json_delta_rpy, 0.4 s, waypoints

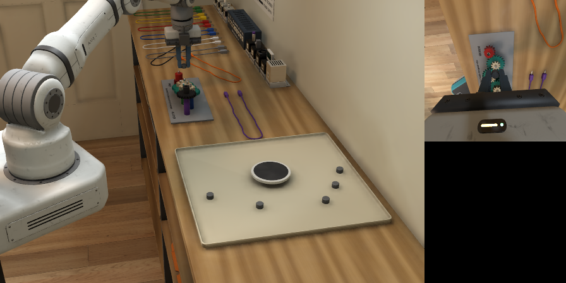R 717 345 98, 0 0 -100, 87 -49 0, 17. Base. Camera -367 -1116 837, 55 67 -49, 77 -64 -1

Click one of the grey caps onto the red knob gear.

{"arm": {"position": {"x": 4.3, "y": 41.2, "z": -20.0}, "rotation": {"roll": 0.3, "pitch": -0.1, "yaw": -0.8}, "grip": 0.08}}
